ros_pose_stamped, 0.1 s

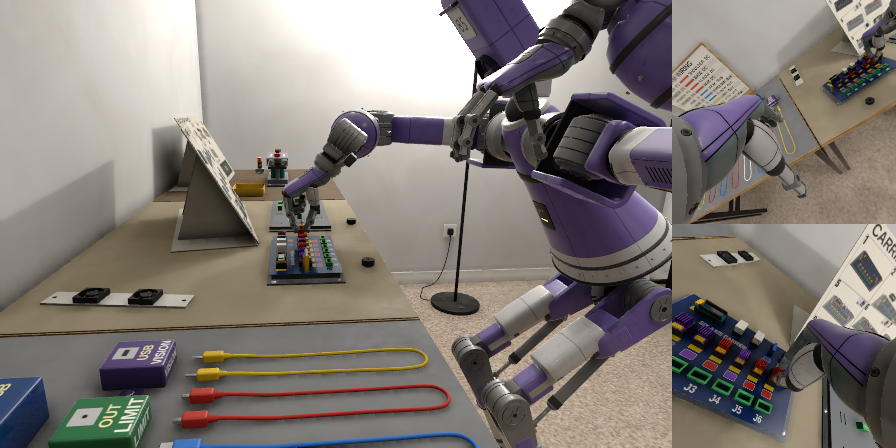R 610 -12 50, 0 0 -100, 100 -2 0, 2, tips 15 34 124, 16 56 126, 6 45 63, -10 43 56. L 348 367 259, 0 0 -100, -100 0 0, 96, tips 15 12 123, 21 -106 124, 4 -106 125, -13 -107 122. Base. Camera 633 942 317, -10 -96 -26, -99 10 1
right_pose: {position: {x: 0.6099, y: -0.0124, z: 0.0502}, orientation: {x: -0.713, y: -0.701, z: -0.002, w: 0.001}}
right_gripper: {position: 0.0017}
right_thumb: {thumb_x: 0.0153, thumb_y: 0.0339, thumb_z: 0.1245}
right_index: {index_x: 0.0161, index_y: 0.0564, index_z: 0.1262}
right_middle: {middle_x: 0.0063, middle_y: 0.0448, middle_z: 0.0628}
right_ring: {ring_x: -0.0099, ring_y: 0.0429, ring_z: 0.0564}
left_pose: {position: {x: 0.3482, y: 0.3674, z: 0.2592}, orientation: {x: 0.706, y: -0.708, z: -0.001, w: 0.000}}
left_gripper: {position: 0.0960}
left_thumb: {thumb_x: 0.0151, thumb_y: 0.0123, thumb_z: 0.1230}
left_index: {index_x: 0.0211, index_y: -0.1057, index_z: 0.1242}
left_middle: {middle_x: 0.0039, middle_y: -0.1064, middle_z: 0.1251}
left_ring: {ring_x: -0.0125, ring_y: -0.1069, ring_z: 0.1215}
base: {forward: 0.0000, left: 0.0000, turn_left: 0.000}

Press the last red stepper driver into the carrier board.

right_pose: {position: {x: 0.6099, y: -0.0124, z: 0.0458}, orientation: {x: -0.713, y: -0.701, z: -0.002, w: 0.001}}
right_gripper: {position: 0.0000}
right_thumb: {thumb_x: 0.0193, thumb_y: 0.0629, thumb_z: 0.1115}
right_index: {index_x: 0.0219, index_y: 0.0279, index_z: 0.1117}
right_middle: {middle_x: 0.0063, middle_y: 0.0443, middle_z: 0.0638}
left_pose: {position: {x: 0.3485, y: 0.3672, z: 0.2592}, orientation: {x: 0.706, y: -0.708, z: -0.001, w: 0.000}}
left_thumb: {thumb_x: 0.0151, thumb_y: 0.0120, thumb_z: 0.1231}
left_middle: {middle_x: 0.0040, middle_y: -0.1065, middle_z: 0.1250}
base: {forward: 0.0001, left: 0.0001, turn_left: 0.000}
